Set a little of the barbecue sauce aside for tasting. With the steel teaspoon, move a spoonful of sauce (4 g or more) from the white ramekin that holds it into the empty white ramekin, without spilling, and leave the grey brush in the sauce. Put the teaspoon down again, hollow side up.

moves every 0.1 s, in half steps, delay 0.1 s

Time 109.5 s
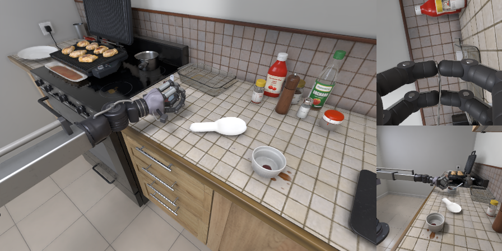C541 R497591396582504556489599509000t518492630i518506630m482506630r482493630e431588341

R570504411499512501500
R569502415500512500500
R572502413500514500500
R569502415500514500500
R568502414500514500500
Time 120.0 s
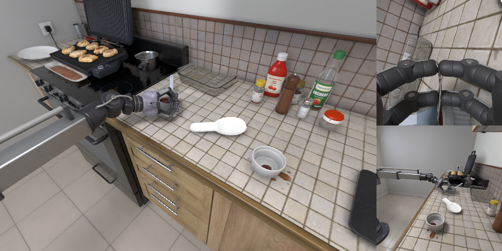C541 R489606407584529547501585447000t519493630i518506630m482506630r482493630e423588357

hold
hold
hold
hold
hold
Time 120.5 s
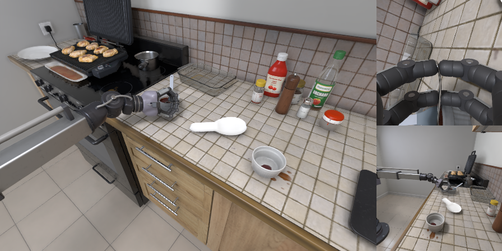C541 R489606407584529547501585447000t519493630i518506630m482506630r482493630e423588357

hold
hold
R500500497503500500500
R505492493527498508500
R508480488550496516500
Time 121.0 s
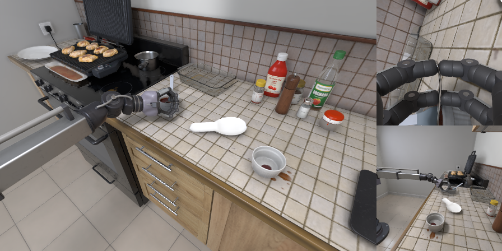C541 R489606406584529547501585447000t519492630i518506630m482506630r482493630e423588357

R511464485562496517500
R508450490560498513500
R505446493555500507500
R502448496547502503500
R500464500531502501500
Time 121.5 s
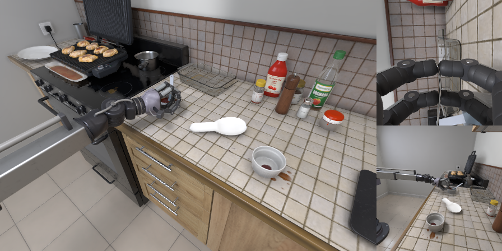C541 R491596404580511559490599495000t519492630i518506630m482506630r482493630e427589347

hold
R500496500503500500500
hold
hold
hold
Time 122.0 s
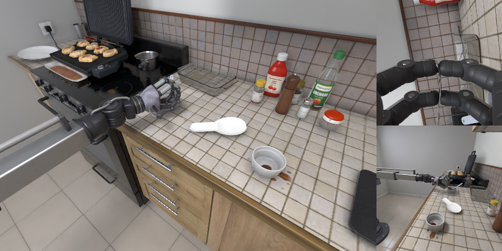C541 R491591404580503560489599509000t519492630i518506630m482506630r482493630e427589347

hold
hold
hold
hold
R501514501486500499500
